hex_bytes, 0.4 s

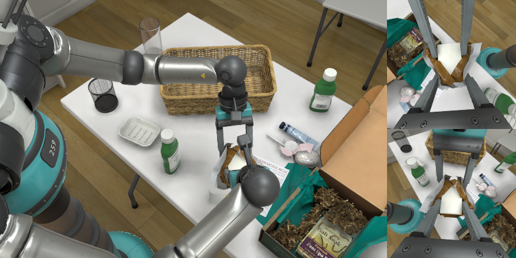R 77 811 468, -7 79 61, 99 0 12, 53. L 70 833 526, 5 91 -40, -99 1 -12, 56. Camera 1029, -4 80 59, 100 4 0

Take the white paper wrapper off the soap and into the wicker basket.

80080080080080080074373F7FA7A97F87257FF4ED
